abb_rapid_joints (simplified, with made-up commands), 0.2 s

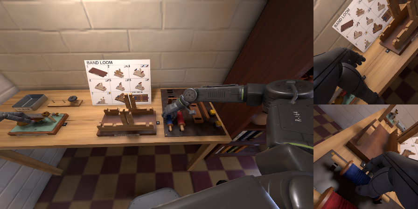R joints 94 57 -117 103 118 -38 -52, 473 -186 31, -1 0 -100, 21 98 0, 26, tips 13 23 106, 19 61 105, 3 60 105, -9 34 55, -18 33 50. L joints 131 99 -109 122 96 -74 0, 402 380 237, 0 0 -100, -91 42 0, 81, tips 13 10 103, 18 -89 104, 3 -90 105, -11 -90 102, -24 -88 86. Torso joints 697. Base. Head -14 46. Camera 131 -20 541, 67 -17 -72, -25 -97 0
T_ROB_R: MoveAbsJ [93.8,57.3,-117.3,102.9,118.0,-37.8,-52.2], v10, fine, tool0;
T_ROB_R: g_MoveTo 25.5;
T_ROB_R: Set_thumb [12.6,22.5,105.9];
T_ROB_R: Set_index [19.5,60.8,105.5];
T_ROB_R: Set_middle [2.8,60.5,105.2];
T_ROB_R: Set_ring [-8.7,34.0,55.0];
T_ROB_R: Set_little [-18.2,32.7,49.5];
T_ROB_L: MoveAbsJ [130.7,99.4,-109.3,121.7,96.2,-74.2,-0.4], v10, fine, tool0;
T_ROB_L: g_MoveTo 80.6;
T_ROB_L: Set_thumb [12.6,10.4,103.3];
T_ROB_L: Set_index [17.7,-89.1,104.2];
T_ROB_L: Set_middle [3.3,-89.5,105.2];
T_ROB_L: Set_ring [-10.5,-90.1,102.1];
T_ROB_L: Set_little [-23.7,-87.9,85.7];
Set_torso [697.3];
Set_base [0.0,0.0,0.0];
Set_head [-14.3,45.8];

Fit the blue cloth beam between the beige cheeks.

T_ROB_R: MoveAbsJ [97.2,57.9,-116.7,104.7,117.4,-40.6,-48.9], v80, fine, tool0;
T_ROB_R: g_MoveTo 10.8;
T_ROB_R: Set_thumb [12.0,33.3,103.7];
T_ROB_R: Set_index [19.3,57.9,105.0];
T_ROB_R: Set_middle [3.0,56.6,104.1];
T_ROB_R: Set_ring [-8.7,33.9,55.1];
T_ROB_R: Set_little [-18.0,32.7,49.5];
T_ROB_L: MoveAbsJ [130.7,99.5,-109.3,121.7,96.2,-74.2,-0.4], v10, fine, tool0;
Set_base [0.0,-0.1,0.0];
